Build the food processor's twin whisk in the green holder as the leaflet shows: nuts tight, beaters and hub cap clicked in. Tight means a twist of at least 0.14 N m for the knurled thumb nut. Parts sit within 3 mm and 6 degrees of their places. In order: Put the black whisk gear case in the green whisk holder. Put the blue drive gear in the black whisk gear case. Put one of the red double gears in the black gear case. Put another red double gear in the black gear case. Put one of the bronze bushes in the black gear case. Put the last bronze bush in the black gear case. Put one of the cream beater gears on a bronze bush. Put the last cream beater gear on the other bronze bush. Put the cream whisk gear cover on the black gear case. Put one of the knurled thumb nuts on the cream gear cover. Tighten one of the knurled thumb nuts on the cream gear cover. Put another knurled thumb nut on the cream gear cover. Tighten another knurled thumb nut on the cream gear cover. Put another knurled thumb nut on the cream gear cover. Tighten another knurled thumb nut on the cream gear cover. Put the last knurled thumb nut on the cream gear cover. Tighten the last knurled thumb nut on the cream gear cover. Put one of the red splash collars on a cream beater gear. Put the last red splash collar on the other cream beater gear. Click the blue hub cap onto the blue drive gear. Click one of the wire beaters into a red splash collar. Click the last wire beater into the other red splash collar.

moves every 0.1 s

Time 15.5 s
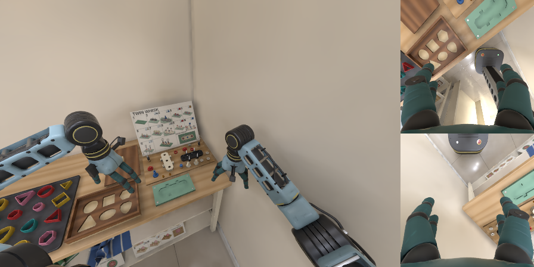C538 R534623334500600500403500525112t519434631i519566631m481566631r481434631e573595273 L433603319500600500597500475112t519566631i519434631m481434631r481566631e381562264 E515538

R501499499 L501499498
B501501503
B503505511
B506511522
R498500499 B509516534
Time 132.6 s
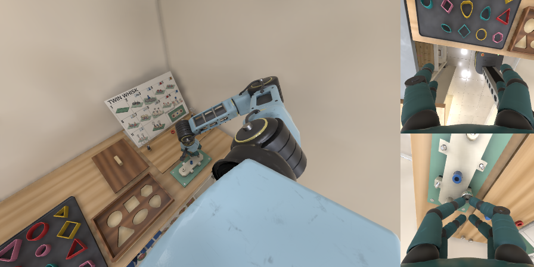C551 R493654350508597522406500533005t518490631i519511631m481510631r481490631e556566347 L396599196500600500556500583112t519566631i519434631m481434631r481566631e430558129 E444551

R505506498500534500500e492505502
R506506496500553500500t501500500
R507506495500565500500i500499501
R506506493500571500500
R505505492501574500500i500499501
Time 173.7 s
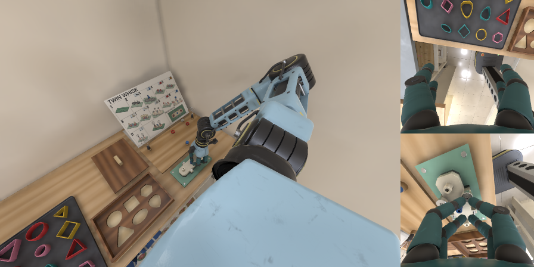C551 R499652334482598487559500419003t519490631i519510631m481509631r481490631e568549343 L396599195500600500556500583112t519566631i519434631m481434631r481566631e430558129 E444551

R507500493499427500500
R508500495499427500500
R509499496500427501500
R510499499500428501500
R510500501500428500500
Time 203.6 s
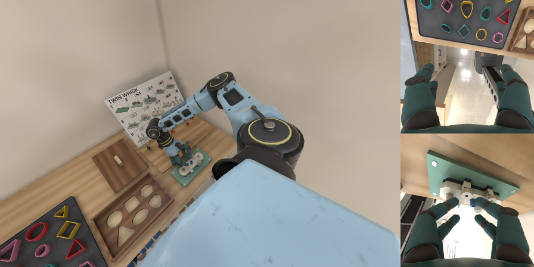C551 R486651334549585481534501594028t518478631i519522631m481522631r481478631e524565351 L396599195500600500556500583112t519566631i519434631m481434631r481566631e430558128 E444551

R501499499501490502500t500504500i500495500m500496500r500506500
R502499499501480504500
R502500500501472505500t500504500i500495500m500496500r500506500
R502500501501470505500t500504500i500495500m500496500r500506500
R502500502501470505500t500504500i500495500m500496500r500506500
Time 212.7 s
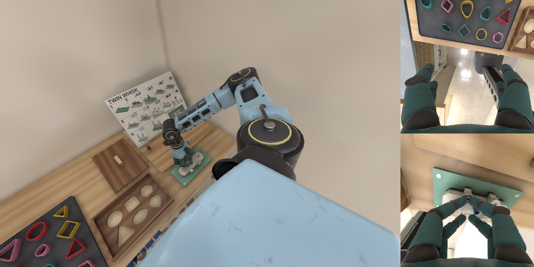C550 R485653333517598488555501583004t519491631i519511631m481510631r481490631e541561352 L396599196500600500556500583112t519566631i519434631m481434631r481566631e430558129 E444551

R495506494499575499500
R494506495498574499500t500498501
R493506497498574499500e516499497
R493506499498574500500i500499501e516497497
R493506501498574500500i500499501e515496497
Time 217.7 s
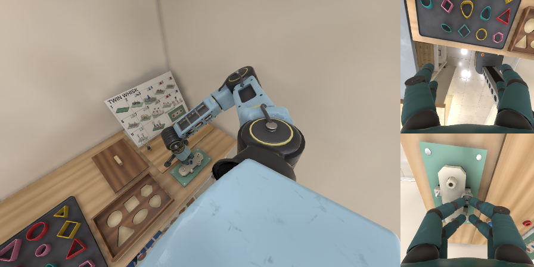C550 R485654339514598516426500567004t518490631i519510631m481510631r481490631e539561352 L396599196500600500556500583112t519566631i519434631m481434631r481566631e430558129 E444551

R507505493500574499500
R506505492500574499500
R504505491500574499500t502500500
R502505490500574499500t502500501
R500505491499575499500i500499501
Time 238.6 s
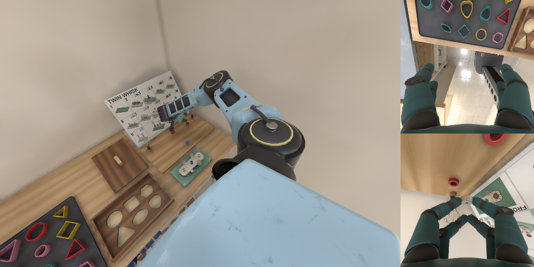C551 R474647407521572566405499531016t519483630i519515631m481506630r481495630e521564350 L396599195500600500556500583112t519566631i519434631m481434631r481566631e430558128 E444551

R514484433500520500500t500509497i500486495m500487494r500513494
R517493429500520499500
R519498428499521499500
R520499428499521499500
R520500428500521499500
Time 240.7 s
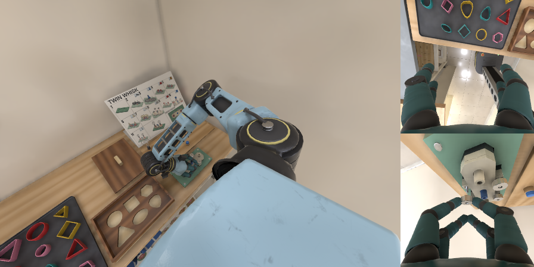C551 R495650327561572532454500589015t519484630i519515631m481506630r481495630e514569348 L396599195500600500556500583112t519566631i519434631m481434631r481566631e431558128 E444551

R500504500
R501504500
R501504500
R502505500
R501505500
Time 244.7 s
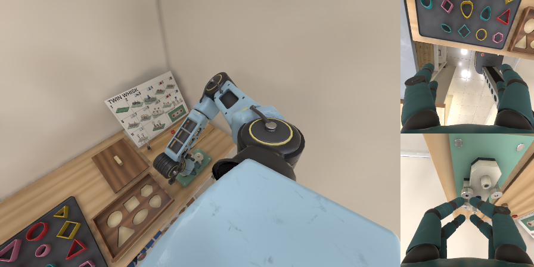C551 R495651328533584543420500561008t519488631i519512631m481512631r481489631e522565351 L396599195500600500556500583112t519566631i519434631m481434631r481566631e430558128 E444551

R501500502492481505500t500502500i500498500m500498500r500501500
R501500502492481505500t500502500i500495499m500496499r500504499
R501500502492481505500t500505498i500492497m500493497r500508497
R500501502492481504500t500501500i500498500m500499500r500501500
R500501502492481503500t500499501i500504501m500502501r500497501e529498500
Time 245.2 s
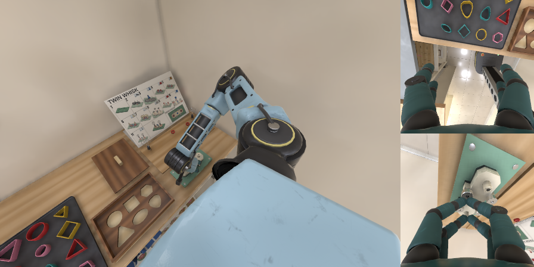C551 R494651329515591539406500535000t519491630i519506630m481508630r481493630e532561352 L396599195500600500556500583112t519566631i519434631m481434631r481566631e430558128 E444551

R499501502491481503500m500503502
R500501502491481502500i500503501m500502501
R500501502491481502500e528496497
R500501502491482502500
R499502502491482501500
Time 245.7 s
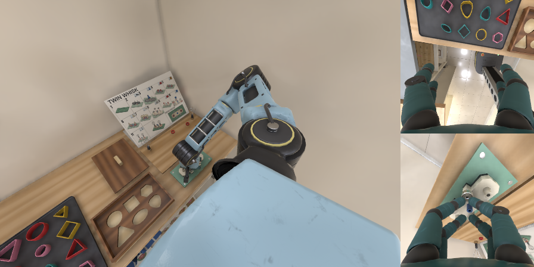C551 R493652330503596528400500508004t519490631i519510631m481510631r481490631e545560351 L396599195500600500556500583112t519566631i519434631m481434631r481566631e430558128 E444551

R499504502492482501500
R499507501494487500500
R500508500497496500500
R503507499499515500500
R506506499500535500500
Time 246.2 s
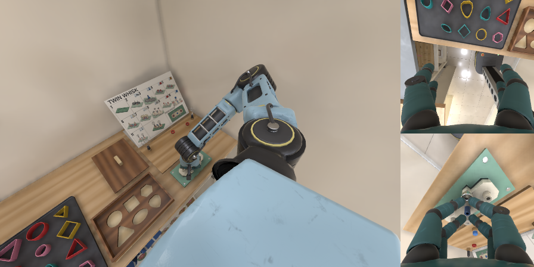C551 R492653330501598522400500503005t518489631i519510631m481510631r481490631e548559351 L396599196500600500556500583112t519566631i519434631m481434631r481566631e430558129 E444551

R508506498500554500500
R509506497501565500500t501501500
R509506495501571500500t501502499i500497499m500496499r500503499
R508506493501574500500t501505498i500492497m500492497r500508497
R506505491501575499500t501508497i500488495m500489495r500511495
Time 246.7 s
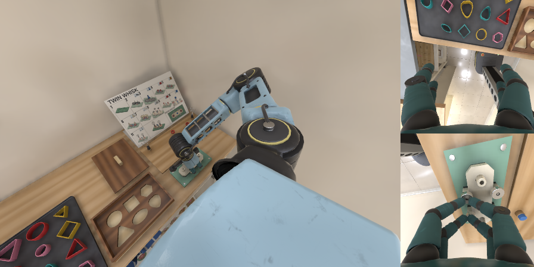C551 R496654328518598511447500585005t518489630i519510630m481507630r481494629e545561351 L396599196500600500556500583112t519566631i519434631m481434631r481566631e430558129 E444551

R504505491500575499500m500490495
R502505490500574499500i500487495r500508496
R500505490500574499500e506500499
R498505491500574499500e508497499
R496505492500574499500
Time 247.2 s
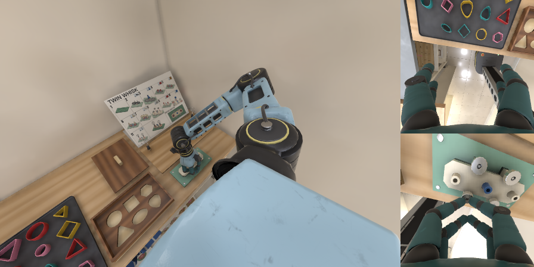C550 R496653324518598488552500585005t518490630i519510630m481506629r481494629e548561351 L396599196500600500556500583112t519566631i519434631m481434631r481566631e430558129 E444551

R494505493500574499500
R493505495500575499500
R492505497499575499500
R492505499499574500500
R492506501499574500500
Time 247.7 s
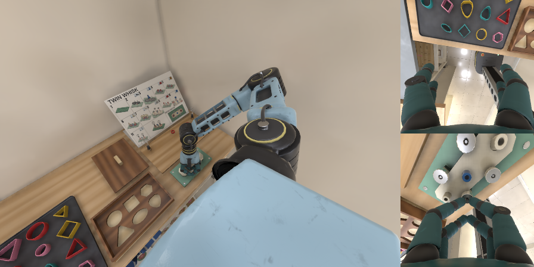C550 R492653322498598479600500492005t518490630i519511630m481506629r481494629e556560349 L396599196500600500556500583112t519566631i519434631m481434631r481566631e430558129 E444551

R492506503499574500500
R493505505499574500500
R494505506499574501500
R496506508499575501500
R498505508499574501500
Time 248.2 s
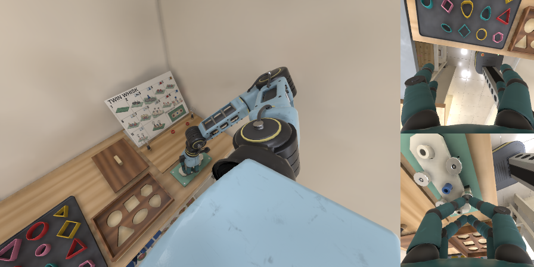C550 R488653325480598493538501407004t518490630i519510630m481506629r481494629e562558347 L396599196500600500556500583112t519566631i519434631m481434631r481566631e430558129 E444551

R500505508499570501500
R501505508499561501500
R502505505499542501500
hold
hold
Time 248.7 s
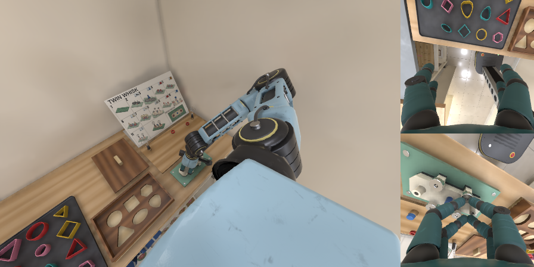C550 R488653327479598507472500404004t518489631i519510630m481506629r481494629e561560346 L396599196500600500556500583112t519566631i519434631m481434631r481566631e430558129 E444551

hold
R501505500
Ri500489496m500493497r500507497
R501501500t500506498i500490497m500495498r500505498
R501497500500498501500t500505498i500492497m500496498r500504498
R501496498500482501500i500493498m500497499r500503499
R501496495500462500500t500504499r500502499
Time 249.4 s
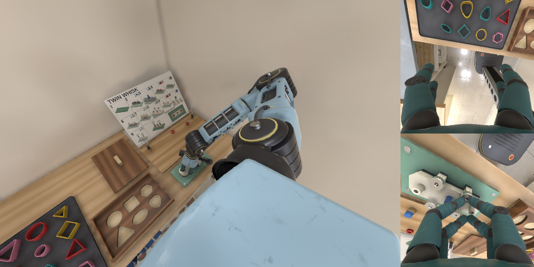C551 R489653327478598504482500402004t519489631i519510631m481507630r481494629e562559346 L396599195500600500556500583112t519566631i519434631m481434631r481566631e430557128 E444551

R502497492500444500500t500503499i500496498m500499500r500501500
R503498491500434500500i500495498
R504499491499429500500t500498501i500503501m500503501r500497501
R505499492499427500500r500497501e491500505
R506500493499427500500e488501506
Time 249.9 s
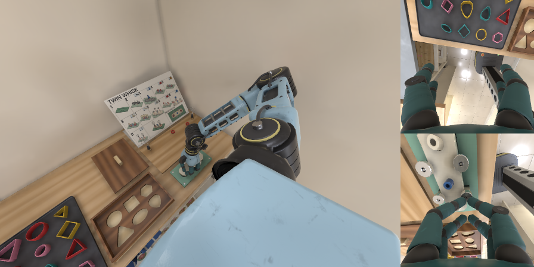C551 R490652323485598483573499432002t518490631i519509630m481509631r481491630e562558346 L396599195500600500556500583112t519566631i519434631m481434631r481566631e430558129 E444551

R508499495500427501500i500502501e485502506
R510500497500427501500
R510499499500427500500
R510500500500427500500
R509500502500427500500
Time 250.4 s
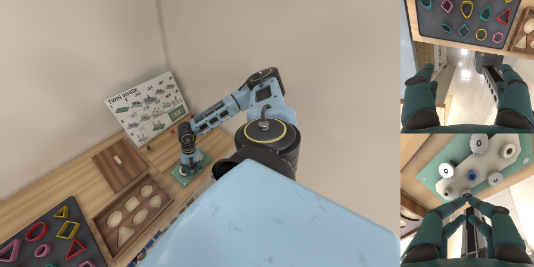C551 R494652322508598479594500534003t518490631i519510631m481510631r481490631e555560348 L396599195500600500556500583112t519566631i519434631m481434631r481566631e430558128 E444551

R508500504499427500500
R507499506500427499500
R505499507500427499500e480502505
R504500508500427500500
R502500509500427500500
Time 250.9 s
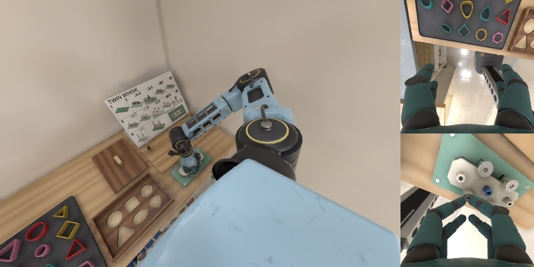C551 R497652325522597497512500599004t518490631i519510631m481510631r481490631e548561350 L396599195500600500556500583112t519566631i519434631m481434631r481566631e430558128 E444551

R501500508500428500500
R498499508500428500500
R496500507500428500500
R495500506500427500500
R494500505500428500500e506495499
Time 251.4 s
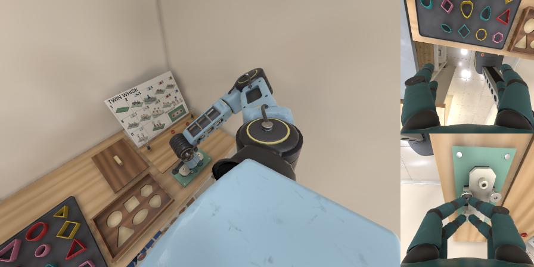C551 R495652329512598518417500556004t518490631i519510631m481510631r481490631e547561350 L396599195500600500556500583112t519566631i519434631m481434631r481566631e430558128 E444551

R494501503500432500500e507495498
R494503502500441500500e508494499
R496506500500460500500e504498499
R499508500500483500500e499501500
R502507500501511500500
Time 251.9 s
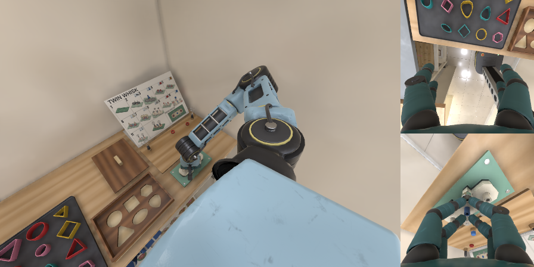C550 R492653330499598522400500494003t518491630i519510631m481510631r481490631e549560351 L396599196500600500556500583112t519566631i519434631m481434631r481566631e430558129 E444551

R504507501500534500500
R506506500500554500500
R507506498501566500500t501498502
R508506496501572500500
R508506495501574500500
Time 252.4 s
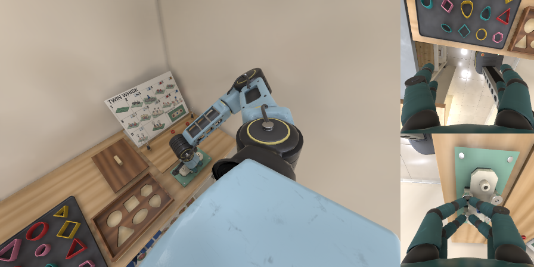C550 R495653329516598515429501570003t518492630i519511631m481510631r481490631e546562351 L396599196500600500556500583112t519566631i519434631m481434631r481566631e430558129 E444551

R506506494501575500500t502497503
R505506492501575499500t502496503e500502500
R503507492501575499500e502502499
R501507492501575499500t502495502i500498499e505500499
R500506491501575499500i500498500
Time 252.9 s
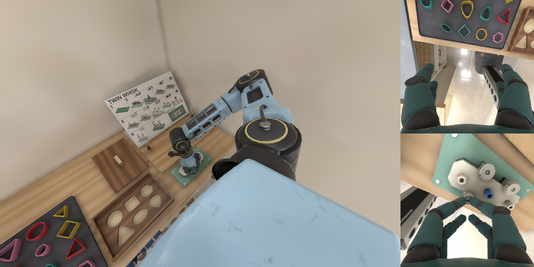C550 R496653325520598493531500595004t519491631i519511631m481510631r481490631e547562351 L396599196500600500556500583112t519566631i519434631m481434631r481566631e430558129 E444551

R498506492500575499500t501496501
R496506493499575499500
R495506494499575499500t500496502i500497500
R494506495499575499500t500496502
R493506496498575499500
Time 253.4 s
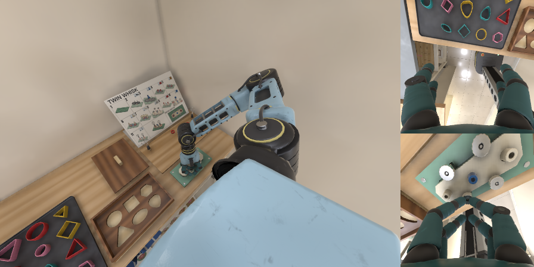C551 R493653323503598480599500515004t519491631i519511631m481510631r481490631e555561349 L396599196500600500556500583112t519566631i519434631m481434631r481566631e430558129 E444551

R492506498498575500500
R492506500498575500500i500497500
R493506502498575500500t499496501
R493506504498575500500
R494506506498575501500
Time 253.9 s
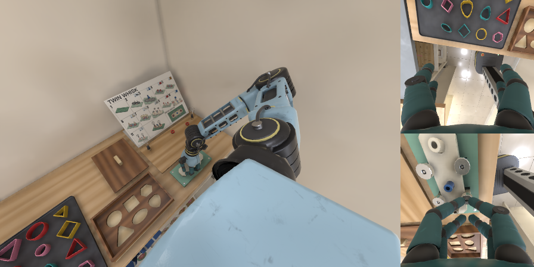C550 R489653324483598489557501418004t519489631i519509631m481510631r481490631e561559347 L396599196500600500556500583112t519566631i519434631m481434631r481566631e429558129 E444551

R495506507498574501500t500497502
R497506508499570502500i500499501
R498506508499562502500t500498502
R498506506499542502500
R499506504499523501500
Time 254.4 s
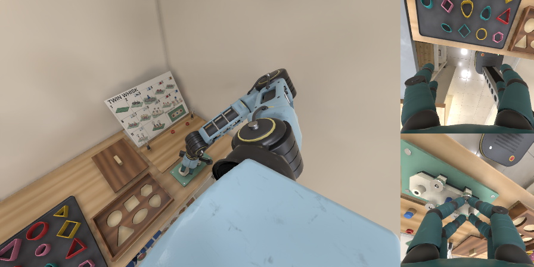C550 R489653327479598506475501403004t519489632i519509631m481510631r481490631e561560347 L396599196500600500556500583112t519566631i519434631m481434631r481566631e429558129 E444551

Rt500499501
R498506502499503501500i500500501
hold
Ri500501500
R498502502t500500501
R498498501500498501500t500501500
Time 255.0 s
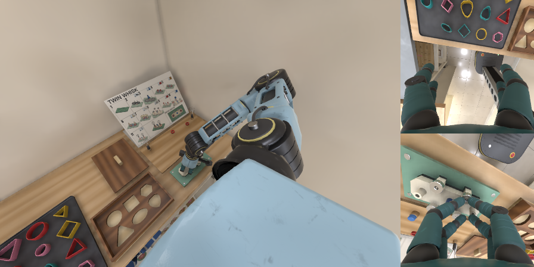C550 R489653327480598507471501404004t519489632i519509631m481510631r481490631e561560347 L396599196500600500556500583112t519566631i519434631m481434631r481566631e429558129 E444551

R498497499499483501500i500501500
R499496496499465501500
R501497493499449501500t500500499
R502498494500458501500
hold
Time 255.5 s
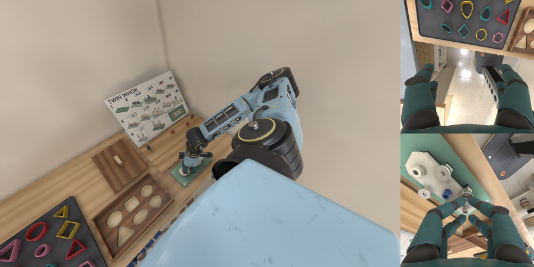C551 R489652325478597496519500402004t519490631i519510631m481510631r481490631e563558345 L396599195500600500556500583112t519566631i519434631m481434631r481566631e430558128 E444551

R501500499500492500500
hold
hold
hold
R501497499
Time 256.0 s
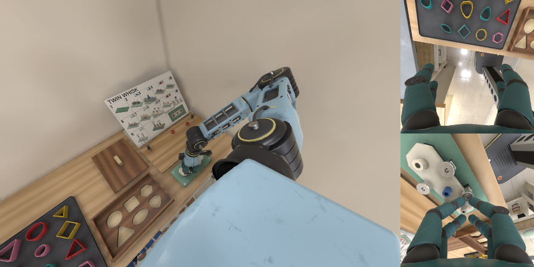C551 R489652325479597494526500403004t519489631i519510631m481510631r481490631e563558345 L396599195500600500556500583112t519566631i519434631m481434631r481566631e430558128 E444551

R501494499
hold
hold
hold
hold
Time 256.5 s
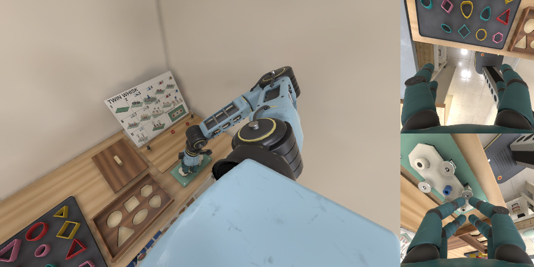C551 R488651325479597494525500403004t519489631i519510631m481510631r481490631e564558345 L396599195500600500556500583112t519566631i519434631m481434631r481566631e430558129 E444551

R502502497500481500500
R504504495500461500500
R505504494500442500500
R507502493500434500500
R508501494500430500500
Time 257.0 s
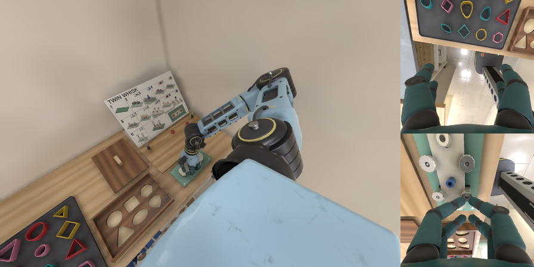C551 R490652322487598482581500441004t519489631i519510631m481510631r481490631e562559346 L396599195500600500556500583112t519566631i519434631m481434631r481566631e430558128 E444551

R509500496500429500500
R509499497499428500500
R509499499499428500500
R509499501500428500500
R508500503500428500500e482506506
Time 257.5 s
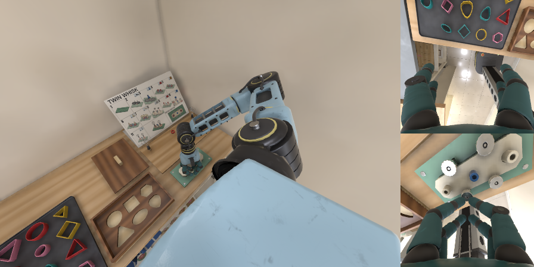C551 R495652322510598480590500543004t519489631i519510631m481510631r481490631e556562348 L396599195500600500556500583112t519566631i519434631m481434631r481566631e430558128 E444551

R508500505500428500500e482505505
R507500507500428500500e483504504
R505499508500428500500
R503499508500428500500
R501499508500429499500
